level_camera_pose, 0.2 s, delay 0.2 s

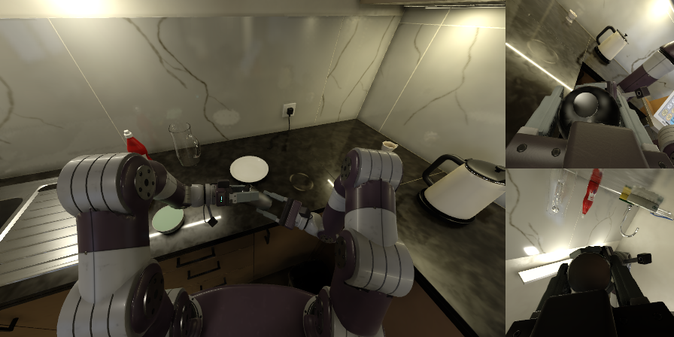R 39 494 355, -90 -9 42, -40 52 -76, 56. L -5 453 366, 96 19 23, 29 -53 -80, 71. Base. Head 0 43. Camera 1466, 0 68 73, 100 0 0
R510623339410491542460552424056 L499613342596519523529447420071 B500500500 E500500

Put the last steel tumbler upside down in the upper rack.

R509624339409492542460552424046 L498613341596518523529447420061 B451537420
